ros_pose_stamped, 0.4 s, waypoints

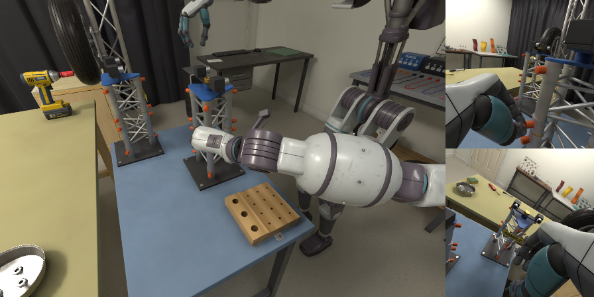R 561 -380 1134, 0 0 -100, 100 0 0, 28, tips 21 34 153, 34 83 154, 9 82 155. L 652 10 905, -14 -72 -68, -87 41 -26, 0, tips 21 -51 153, 25 -68 155, 8 -54 86. Base. Camera 797 528 1283, -29 -75 -60, -93 36 -1
right_pose: {position: {x: 0.5609, y: -0.3800, z: 1.1338}, orientation: {x: -0.706, y: -0.708, z: 0.001, w: 0.001}}
right_gripper: {position: 0.0280}
right_thumb: {thumb_x: 0.0212, thumb_y: 0.0341, thumb_z: 0.1532}
right_index: {index_x: 0.0337, index_y: 0.0827, index_z: 0.1540}
right_middle: {middle_x: 0.0089, middle_y: 0.0825, middle_z: 0.1546}
left_pose: {position: {x: 0.6519, y: 0.0099, z: 0.9047}, orientation: {x: 0.449, y: -0.800, z: 0.305, w: 0.256}}
left_gripper: {position: 0.0000}
left_thumb: {thumb_x: 0.0215, thumb_y: -0.0514, thumb_z: 0.1526}
left_index: {index_x: 0.0248, index_y: -0.0684, index_z: 0.1546}
left_middle: {middle_x: 0.0084, middle_y: -0.0541, middle_z: 0.0856}
base: {forward: 0.0000, left: 0.0000, turn_left: 0.000}

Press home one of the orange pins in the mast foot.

right_pose: {position: {x: 0.5606, y: -0.3801, z: 1.1341}, orientation: {x: -0.706, y: -0.708, z: 0.001, w: 0.001}}
right_gripper: {position: 0.0277}
right_thumb: {thumb_x: 0.0214, thumb_y: 0.0345, thumb_z: 0.1537}
right_index: {index_x: 0.0338, index_y: 0.0827, index_z: 0.1541}
right_middle: {middle_x: 0.0089, middle_y: 0.0828, middle_z: 0.1545}
left_pose: {position: {x: 0.6637, y: 0.0384, z: 0.8816}, orientation: {x: 0.441, y: -0.800, z: 0.300, w: 0.274}}
left_gripper: {position: 0.0006}
left_thumb: {thumb_x: 0.0215, thumb_y: -0.0534, thumb_z: 0.1516}
left_index: {index_x: 0.0251, index_y: -0.0661, index_z: 0.1538}
left_middle: {middle_x: 0.0084, middle_y: -0.0542, middle_z: 0.0863}
